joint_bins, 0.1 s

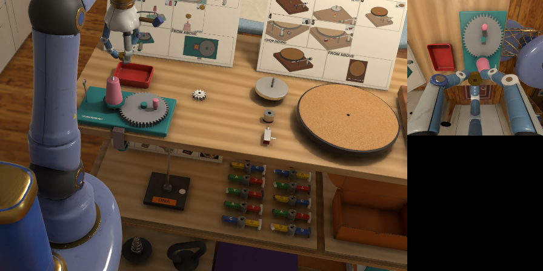R joints 5 11 -1 95 0 76 -155, 448 -38 178, -2 1 -100, -86 52 2, 22, tips 0 -19 147, 16 10 146, -17 10 146. Torso joints 445. Base. Camera -631 -345 966, 72 5 -69, 14 -99 8

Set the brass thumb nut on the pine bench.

118 137 111 116 133 132 133 13 128 128 128 128 128 128 128 128 128 128 128 128 128
